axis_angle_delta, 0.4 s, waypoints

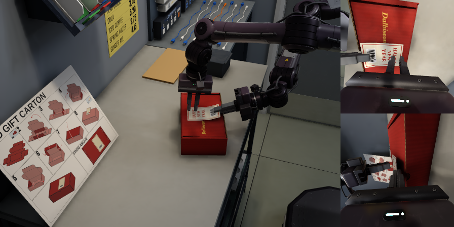R 591 215 90, 90 29 -31, -30 -10 -95, 0. L 676 243 106, 6 2 -100, 95 30 6, 12. Base. Camera 393 1298 891, 26 -76 -60, -95 -32 -1

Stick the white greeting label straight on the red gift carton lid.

right position: 0.0 0.0 0.0; rotation: -0.37 -0.18 -0.91 0.1; gripper: 0.1
left position: 0.1 0.0 -0.6; rotation: -0.12 -0.98 -0.18 0.2
base: 0.0 0.0 0.0
